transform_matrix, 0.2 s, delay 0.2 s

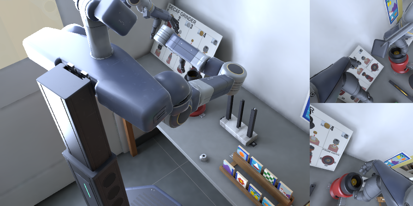R 474 6 1013, 0 0 -100, 84 -54 0, 59, tips 15 10 124, 24 83 125, 6 84 125, -10 40 66, -22 39 60. L 516 189 1094, 0 0 -100, -83 56 0, 96, tips 15 12 123, 21 -106 124, 4 -106 125, -13 -107 122, -28 -104 102. Base. Camera -432 -672 1981, 48 50 -72, 65 -75 -8
right matrix: 0.537 0.844 -0.003 0.474 0.844 -0.537 0.004 0.006 0.002 -0.005 -1.000 1.013; gripper: 0.059; thumb: 0.015 0.010 0.124; index: 0.024 0.083 0.125; middle: 0.006 0.084 0.125; ring: -0.010 0.040 0.066; little: -0.022 0.039 0.060
left matrix: -0.560 -0.829 0.001 0.516 -0.829 0.560 -0.002 0.189 0.001 -0.002 -1.000 1.094; gripper: 0.096; thumb: 0.015 0.012 0.123; index: 0.021 -0.106 0.124; middle: 0.004 -0.106 0.125; ring: -0.013 -0.107 0.122; little: -0.028 -0.104 0.102
base: 0.000 0.000 0.000

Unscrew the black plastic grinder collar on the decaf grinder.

right matrix: 0.674 0.738 -0.002 0.479 0.738 -0.674 0.003 0.002 0.001 -0.004 -1.000 0.980; gripper: 0.037; thumb: 0.015 0.016 0.124; index: 0.024 0.078 0.125; middle: 0.006 0.078 0.125; little: -0.021 0.039 0.059
